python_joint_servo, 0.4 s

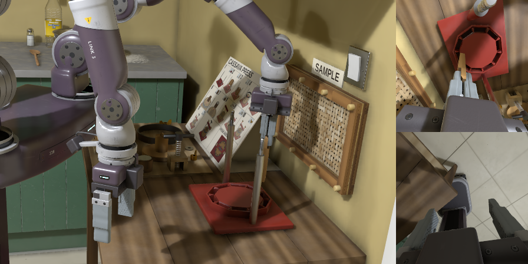R joints -7 2 44 118 0 16 7, 312 -159 142, 0 0 -100, 0 -100 0, 94. L joints 11 38 14 79 -1 49 -97, 522 278 192, -1 1 -100, -100 -5 1, 7. Torso joints 748. Base. Camera 653 -962 624, -23 92 -33, 96 26 7
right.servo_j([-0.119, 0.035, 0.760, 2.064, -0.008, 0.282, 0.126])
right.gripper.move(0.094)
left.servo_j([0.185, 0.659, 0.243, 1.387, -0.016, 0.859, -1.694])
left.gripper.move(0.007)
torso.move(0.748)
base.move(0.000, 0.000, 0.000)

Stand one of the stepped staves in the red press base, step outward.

right.servo_j([-0.117, 0.034, 0.760, 2.065, -0.004, 0.282, 0.121])
left.servo_j([0.133, 0.744, 0.260, 1.334, -0.003, 0.802, -1.794])
left.gripper.move(0.000)
base.move(0.000, 0.000, -0.001)
